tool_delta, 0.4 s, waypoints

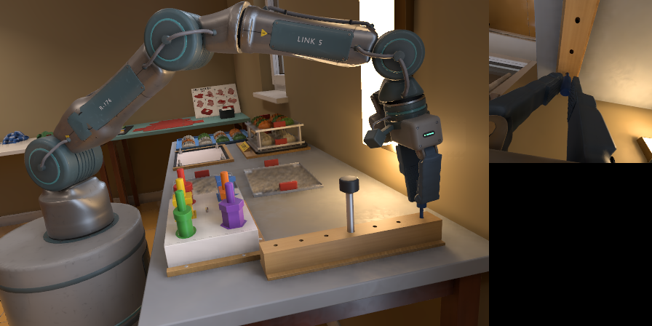R 284 249 577, 17 99 1, -7 0 100, 14. Base. Camera 336, -3 26 96, 99 11 0

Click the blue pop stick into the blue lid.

R497503455500500500486 B500500500
